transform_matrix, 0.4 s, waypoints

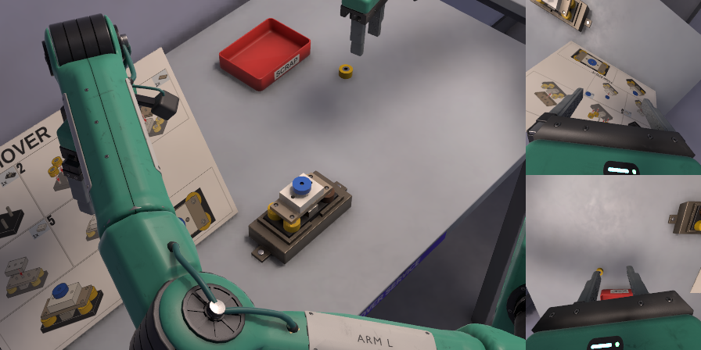R 480 -312 162, 0 0 -100, 16 99 0, 49. L 661 180 251, 0 0 -100, 0 100 0, 110. Camera 172 745 1073, 28 -59 -76, -91 -42 -1
right matrix: -0.988 0.155 -0.003 0.480 0.155 0.988 0.002 -0.312 0.003 0.001 -1.000 0.162; gripper: 0.049
left matrix: -1.000 0.000 -0.002 0.661 0.000 1.000 0.001 0.180 0.002 0.001 -1.000 0.251; gripper: 0.110

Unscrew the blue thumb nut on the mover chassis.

right matrix: -0.700 0.714 -0.004 0.480 0.714 0.700 -0.002 -0.269 0.001 -0.005 -1.000 0.159; gripper: 0.044
left matrix: -1.000 0.000 -0.001 0.661 0.000 1.000 0.000 0.180 0.001 0.000 -1.000 0.251
